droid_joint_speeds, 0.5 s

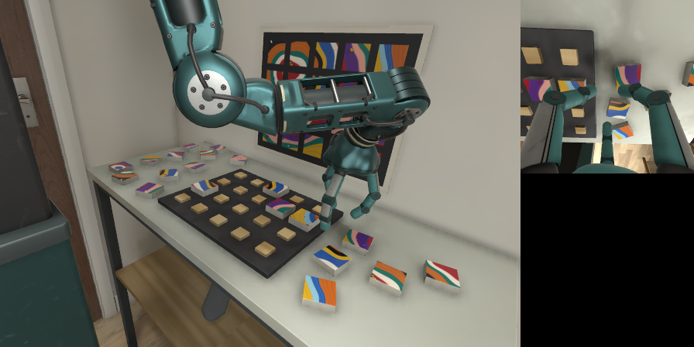R joints 44 8 90 40 -106 82, 362 -178 914, 1 0 -100, -47 -88 -1, 62, tips 0 -27 153, 24 14 153, -55 32 153. Torso joints 842. Base. Camera -110 -359 1194, 70 59 -41, 66 -75 6

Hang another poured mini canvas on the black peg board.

[0.39, 0.49, -0.83, -0.18, -0.03, -0.64, 0.58, 0.000, 0.000, 0.000, 0.000, 0.000, 0.000, 0.000, 0.000, 0.000, 0.000, 0.000, 0.000, 0.000]
